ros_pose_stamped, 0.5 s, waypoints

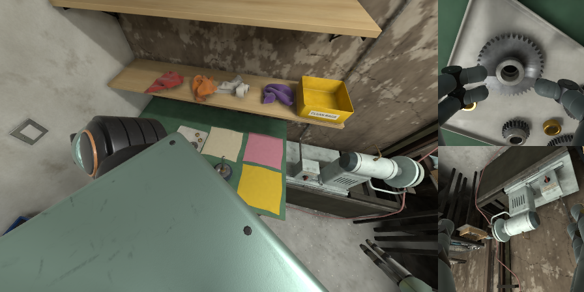R 418 -327 1162, 57 1 -82, 0 100 1, 126, tips 0 -75 146, 12 74 147, -12 74 147. L 112 608 825, 0 -1 -100, 55 83 0, 46, tips 0 32 129, 12 -31 131, -12 -31 131. Base. Head 49 57. Camera 97 52 1689, 36 40 -84, 75 -66 0
right_pose: {position: {x: 0.4178, y: -0.3271, z: 1.1620}, orientation: {x: 0.000, y: 0.955, z: 0.005, w: 0.296}}
right_gripper: {position: 0.1261}
right_thumb: {thumb_x: 0.0000, thumb_y: -0.0749, thumb_z: 0.1456}
right_index: {index_x: 0.0115, index_y: 0.0737, index_z: 0.1467}
right_middle: {middle_x: -0.0115, middle_y: 0.0737, middle_z: 0.1467}
left_pose: {position: {x: 0.1122, y: 0.6080, z: 0.8246}, orientation: {x: 0.289, y: 0.957, z: -0.003, w: 0.002}}
left_gripper: {position: 0.0460}
left_thumb: {thumb_x: 0.0000, thumb_y: 0.0323, thumb_z: 0.1294}
left_index: {index_x: 0.0115, index_y: -0.0309, index_z: 0.1307}
left_middle: {middle_x: -0.0115, middle_y: -0.0308, middle_z: 0.1307}
base: {forward: 0.0000, left: 0.0000, turn_left: 0.000}
head: {pan: 0.848, tilt: 1.001}

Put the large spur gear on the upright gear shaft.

right_pose: {position: {x: 0.4175, y: -0.3269, z: 1.1622}, orientation: {x: 0.000, y: 0.955, z: 0.005, w: 0.296}}
right_index: {index_x: 0.0115, index_y: 0.0736, index_z: 0.1468}
right_middle: {middle_x: -0.0115, middle_y: 0.0736, middle_z: 0.1468}
left_pose: {position: {x: 0.1132, y: 0.6073, z: 0.7967}, orientation: {x: 0.294, y: 0.956, z: -0.001, w: -0.002}}
left_gripper: {position: 0.0464}
left_thumb: {thumb_x: 0.0000, thumb_y: 0.0322, thumb_z: 0.1294}
left_index: {index_x: 0.0115, index_y: -0.0304, index_z: 0.1305}
left_middle: {middle_x: -0.0115, middle_y: -0.0306, middle_z: 0.1306}
base: {forward: 0.0001, left: 0.0000, turn_left: 0.000}
head: {pan: 0.847, tilt: 1.001}
